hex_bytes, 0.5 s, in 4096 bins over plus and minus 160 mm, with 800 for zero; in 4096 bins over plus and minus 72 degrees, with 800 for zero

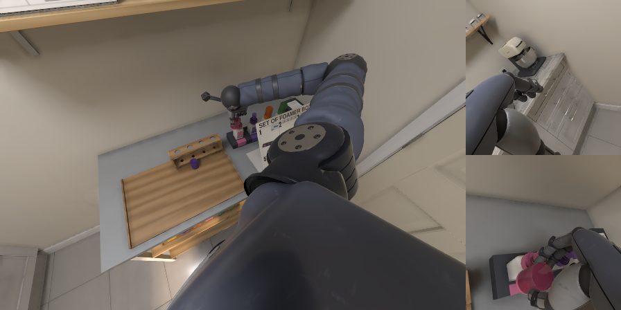R 7 503 549, 0 100 0, 25 0 97, 32, tips 14 23 124, 24 69 125, 6 69 125, -10 43 56, -22 42 51. L -553 315 -188, -33 94 10, 90 34 -26, 96, tips 15 12 123, 21 -106 124, 4 -106 125, -13 -107 122, -28 -104 102. Base. Head -54 55. Camera 706, 0 82 57, 100 0 0

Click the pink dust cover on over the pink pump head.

78CAA57837FD802959D34800800800800800800800800800800800800800800800800800800800800800000800800800800800800800800800800800800800800800800800800800800
